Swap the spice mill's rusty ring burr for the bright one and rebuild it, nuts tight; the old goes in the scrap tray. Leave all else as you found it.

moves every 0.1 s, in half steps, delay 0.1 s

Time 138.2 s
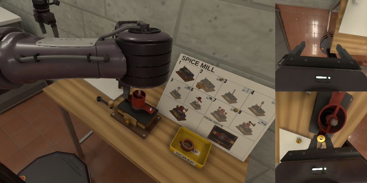C543 R494626381500600500470500405026e501532312 L385601464500600500580500440110e314514447

R496498499502616500500
R496498499502616500500e499496504
R498498498500616500500
R498498498500616500500e501502504
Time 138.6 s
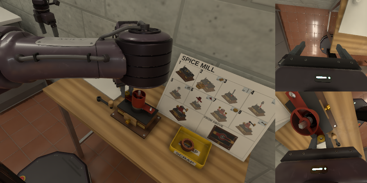C543 R493626381500600500403500475026e501532312 L385601464500600500580500440110e314514447

R498498498502616500500
R498498498502616500500e499494506
R498498498500616500500
R498498498500608500510e501500504
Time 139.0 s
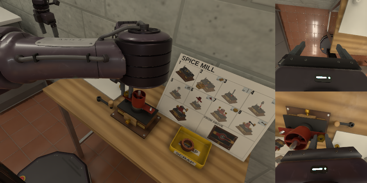C543 R493626381500600500414500550026e501532312 L385601464500600500580500440110e315513447

R498498498500568500509
hold
hold
R500498498500500500500
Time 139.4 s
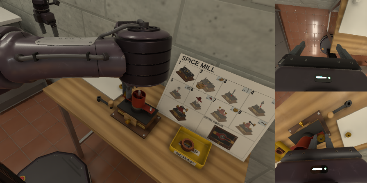C543 R493626381500600500450500587036e501532312 L385601464500600500580500440110e315514447

hold
hold
hold
R498498498500452500500
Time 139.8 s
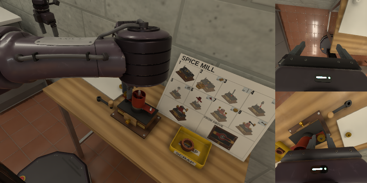C543 R493626381500600500450500587035e501532312 L385601464500600500580500440110e315514447

R498498498500404500500
R498498498500390500500e500490508
R498500498500390500500
R498500498500388500500e499484506
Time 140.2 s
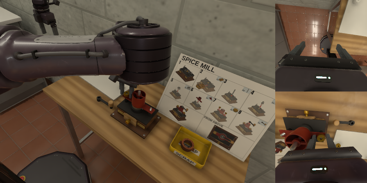C543 R493626381500600500403500526035e501531313 L385601464500600500580500440110e315513447

R500500498500388500500
R500496500500390500500
R500498498500390500500
R497500497500388500500e498486511
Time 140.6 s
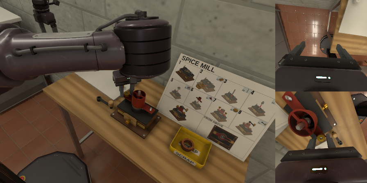C543 R493626381500600500417500444035e501528313 L384601464500600500580500440110e315513447

R498498498502388500500
R500498498502388500500
R499500496500388498500e497482513
R498498500500390498500
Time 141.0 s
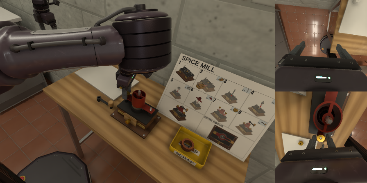C543 R493626381500600500489500401035e501525314 L385601464500600500580500440110e315513447

R498498500500390500500e500500508
R498498498500388500500
R499498496500390500500
R500498498500390500500e501504504
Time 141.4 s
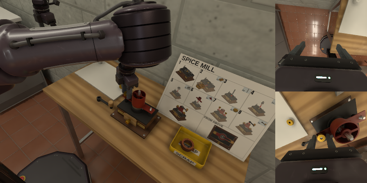C543 R493626381500600500560500420035e500524315 L384601464500600500580500440110e315513447

R500498498500388500500
R499500496500388500500
R498500498500390500500e501502504
R498498500500388500500
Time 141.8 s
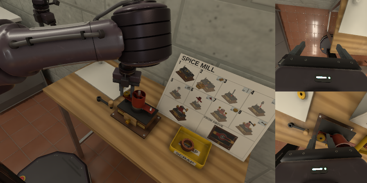C543 R493626381500600500600500493035e500524315 L385601464500600500580500440110e315513447

R500498498500388500500
R500498498500390500500e501506504
R498498498500390500500
R497500497500388500500
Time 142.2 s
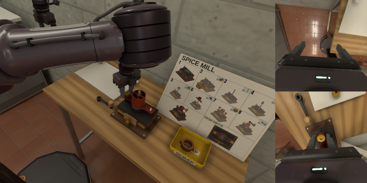C543 R493626381500600500563500578035e501525315 L384601464500600500580500440110e315513447

R498498498500396500483
R498498498500436500500
hold
hold
